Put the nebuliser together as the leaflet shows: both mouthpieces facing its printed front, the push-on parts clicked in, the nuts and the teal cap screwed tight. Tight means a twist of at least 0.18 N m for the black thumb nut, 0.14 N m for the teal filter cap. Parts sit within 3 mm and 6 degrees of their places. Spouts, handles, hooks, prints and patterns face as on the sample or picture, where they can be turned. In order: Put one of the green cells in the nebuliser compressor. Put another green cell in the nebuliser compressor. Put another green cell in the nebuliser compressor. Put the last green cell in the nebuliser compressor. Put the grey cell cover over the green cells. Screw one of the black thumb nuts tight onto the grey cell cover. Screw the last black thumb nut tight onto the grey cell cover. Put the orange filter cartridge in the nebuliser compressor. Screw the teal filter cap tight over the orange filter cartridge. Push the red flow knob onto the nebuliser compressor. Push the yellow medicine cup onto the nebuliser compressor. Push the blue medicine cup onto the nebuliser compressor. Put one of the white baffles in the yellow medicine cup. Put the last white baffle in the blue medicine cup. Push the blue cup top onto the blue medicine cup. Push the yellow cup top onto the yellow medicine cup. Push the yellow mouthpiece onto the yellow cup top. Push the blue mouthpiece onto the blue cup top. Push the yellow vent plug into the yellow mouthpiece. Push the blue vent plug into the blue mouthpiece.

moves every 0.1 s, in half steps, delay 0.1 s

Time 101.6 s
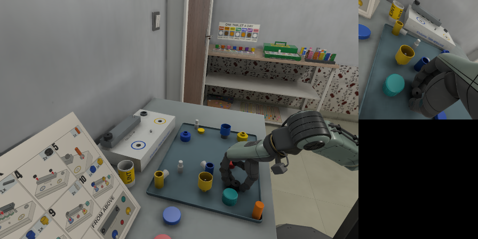C529 R548616369500600499427500569022t520535649i531576650m509576650r487548580e648590379

Ri500495500
Rt500506499i499499500m500497499r500500499
R500498500t501512498i499499499m500495499r500500497
R500480500500498500500t501509498i499501499m500497499r500500496
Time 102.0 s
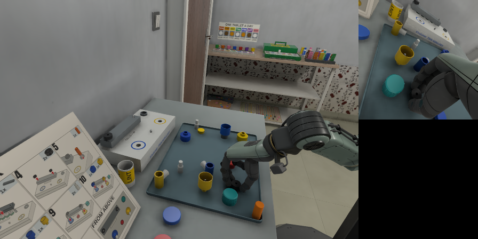C529 R548616369500600500427500569021t519534649i531574650m508575650r487548579e648590379

R497458503500496500500t501508498i499498499m500496499
R481442514500492500500i499496499m500495498r500500496
R464434526500486500500t500508498
R440438544500480500500i500495499r500500497
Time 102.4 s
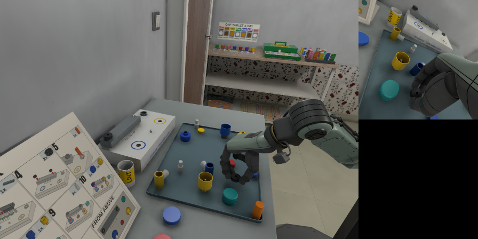C529 R546608371500600499425500566020t520536649i530576650m508575650r487548575e645590378

R420448560502476499500t500510498m499494498r500501497
R409462570502474499500t500511497i499494498r500501497
R403474574501470502500m500493497r500501497
R400482577501468502500r500501497
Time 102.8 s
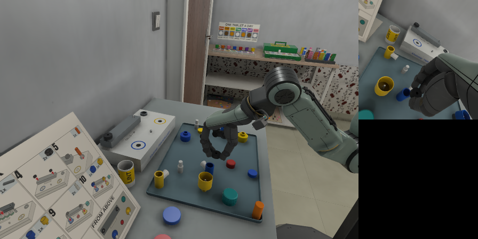C529 R530596383501600500415501552019t520536649i531575650m508575650r486549571e628588376

R398484577501468502500
R398486576501466502500
R400488575501464502500t501512497i500496499r500502499
R400488577499466504500
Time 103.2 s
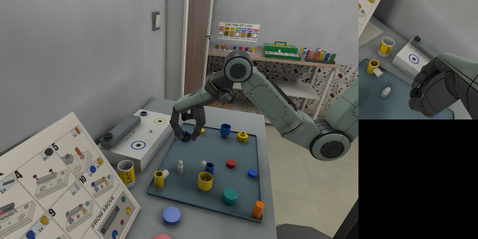C529 R505592401501600500403501526019t520536649i530574650m508574650r486550568e603581387

R400488575499468504500
R407488571501470502500
R413488564501474502500
R420490558501476504500
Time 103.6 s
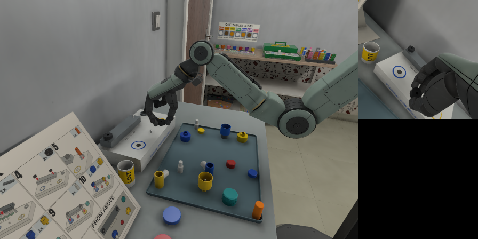C529 R484589418501600500400501501019t520536649i531574650m509574650r486552567e585568399

R428492552501480504500
R431494548499484503500
R436496545499486503500
R443500540501488502500
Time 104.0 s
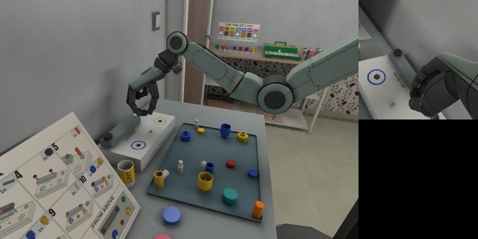C529 R468587430501600500401501487019t520536649i531574650m509574650r486552567e572553409

R454510533501490502500
R470524518501494502500
R485530507
R496520499
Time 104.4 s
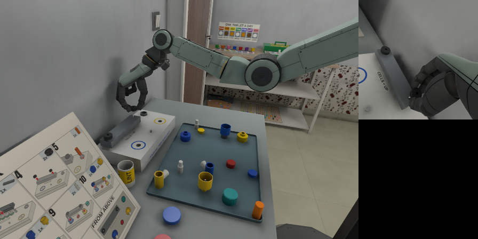C529 R460590436501600500402501480019t520536649i531574650m509574650r486552567e566543413

R499506496
hold
R499502498500498500500
hold
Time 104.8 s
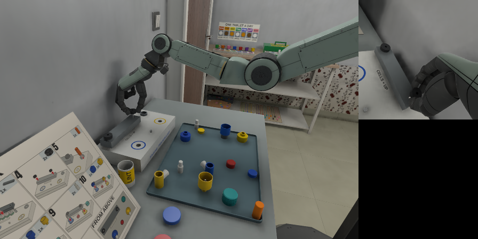C529 R459592436500600500402500480019t520536649i531574650m509574650r486552567e566544413

R500500500500500500500
R499500498
R501504497
R501508497
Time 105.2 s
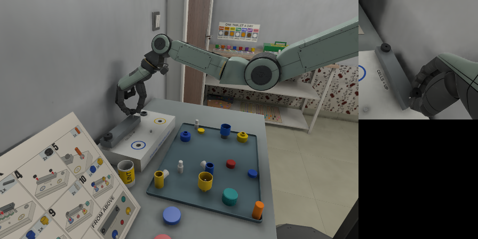C529 R459592436500600500402500479019t520536649i531574650m509574650r486552567e566543413

R500512500
R500512500
R500510500
R500514500
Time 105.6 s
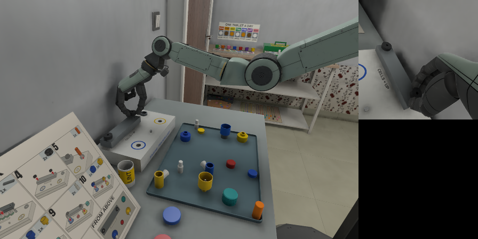C529 R460594436500600500402500480019t520536649i531574650m509574650r486552567e566544413

hold
hold
hold
R500502500500514500500t500507499i499498500m499497499
R500502500500526500500t500501500i500499500m500499500
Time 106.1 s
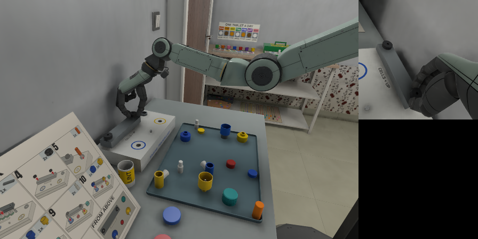C529 R460595436500600500402500479019t520536649i531574649m509574649r486552567e567544413

R499504498500530500500t500499500i500501500m500501500
R500504500500532500500
R500504500500532500500t501500500i500502500m500501500
R499500498500528500500t501499500i500502500m500501500
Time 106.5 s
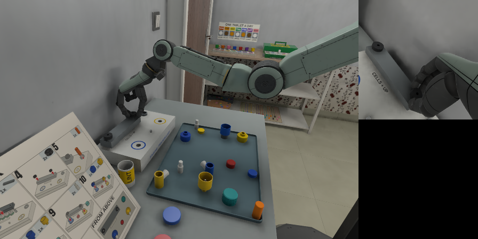C529 R460595436500600500400500504022t520534649i531575650m508576650r486552567e569550408

R502496487502516499500t501496500i500504500m500504500
R505492484502506499500t500493500i500508500m500510500r500498505
R510494505m500510499r500499506
R514498533t499497499i500505500r500499506
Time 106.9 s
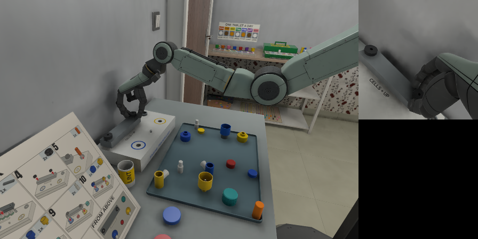C529 R460594434500600500401500515034t520529649i531581650m508583650r487551570e571553406

R520500544m500501500r500499506
R527500540m500498501r500498505
R539502519r500498505
R546500498t500500501i499497500
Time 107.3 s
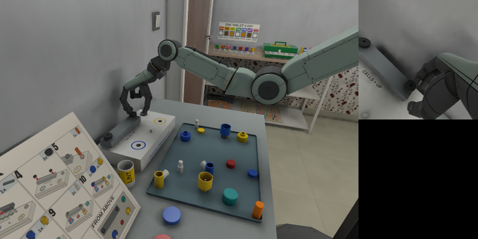C529 R464594442500600500401500514040t519527648i532588650m508586650r487549577e573553409

R538500474i499495500
R524500455i499494500
R506502444
R491502444i501500500
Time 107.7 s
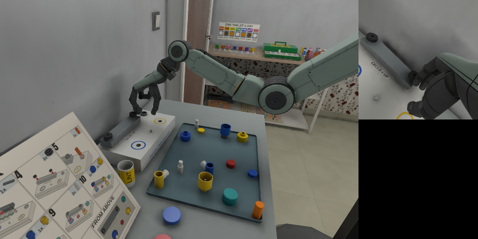C529 R472594437499600500401499515037t519527649i529582650m508585650r487548580e579562404

R481500453i501501500
R471504459i501502500
R457506476m501507502
R451506498m501508503
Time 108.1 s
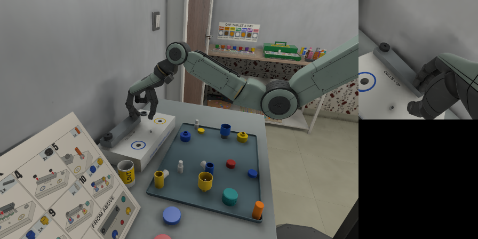C529 R468594428499600500401499515035t519527649i531584650m508579648r487548580e576560401

R461506523m500509503
R476502543m500507502
R493498552m499502500
R505496551m500499499
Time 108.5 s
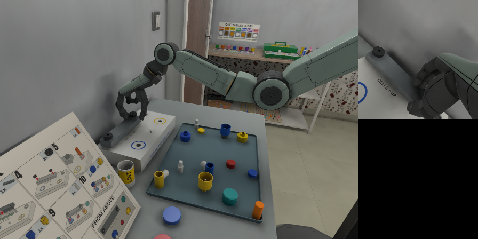C529 R461595433500600500401500514040t519527649i531584650m509588651r487548580e571553406

R517498543m500497499
R528500535m500497499
R538502515
R544500499i499496499
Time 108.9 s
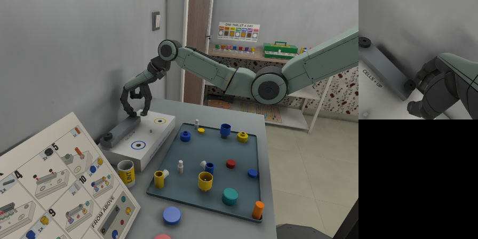C529 R465594442500600500401500514041t519527649i531588651m508586650r487548580e574555409

R537500476
R524500455i500494499
R506500444
R491502444
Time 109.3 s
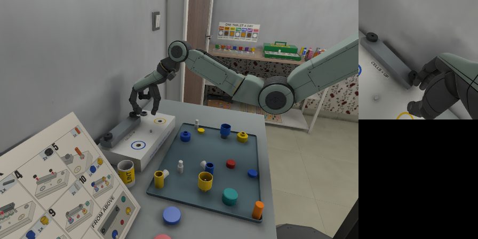C529 R472594439499600500401499515037t519527649i529582649m508585650r487548580e579561406

R481502453i501502500
R472506458
R459506475m501507502
R451506498m501508503
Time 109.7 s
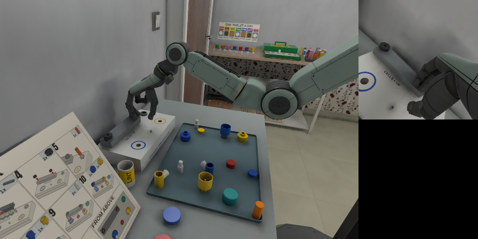C529 R468594428499600500401499515035t519527649i531584650m508579648r487548580e576560401

R459504523m501509503
R474502539m500508503
R491498532
Rm499498499
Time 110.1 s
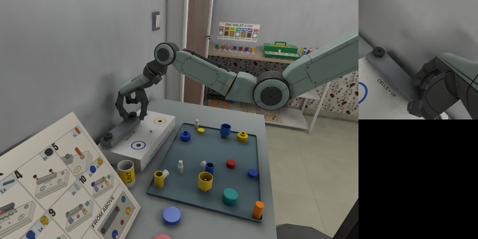C529 R461595431500600500401500514040t519527649i531584650m509588651r487548580e571554404

R499498498m500496499
R497500497m500496499
R497500499
R501500502
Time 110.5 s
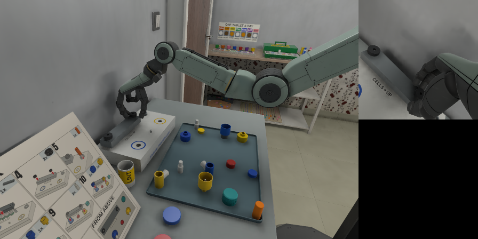C529 R461595433500600500401500514038t519527649i531584650m508586650r487548580e571553405

R504500520
R507500537
R516500545
R527500540
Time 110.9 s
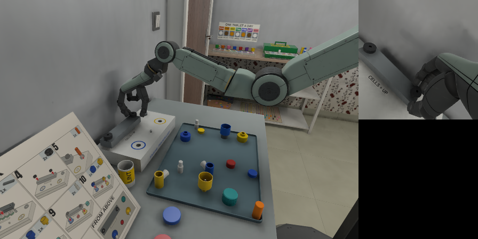C529 R461594437500600500401500514038t519527649i531584650m508585650r487548580e571553407

R539500519i499499500
R546500498i499497500
R538500474i499495500
R524502457i500493500
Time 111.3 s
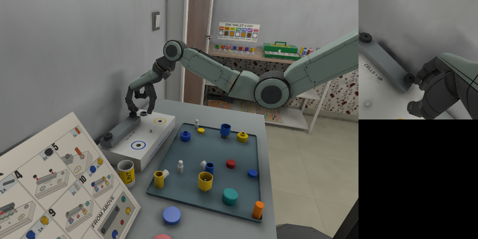C529 R469594442499600500401499515041t519527649i530589650m508585650r487548580e576557408

R506502444
R491502444i501500500
R481502451i501502500
R472506458m501504501
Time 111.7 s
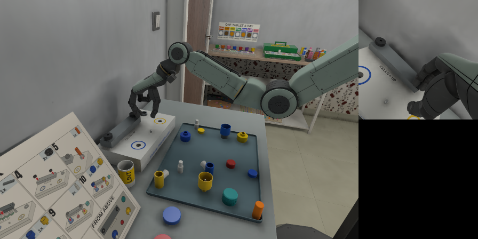C529 R472594433499600501401499515035t519527649i530582650m508581649r487548580e579562403

R459506475i500502500m501507502
R451506498m501509503
R459504523m500510503
R476500543m500507502
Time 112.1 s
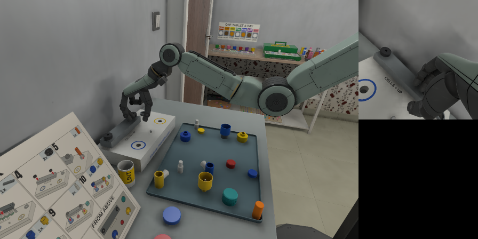C529 R463595428500600500401500514038t519527649i531584650m509585650r487548580e572556403

R493498552m500501500
R505498551m500497499
R517498543
R528500535
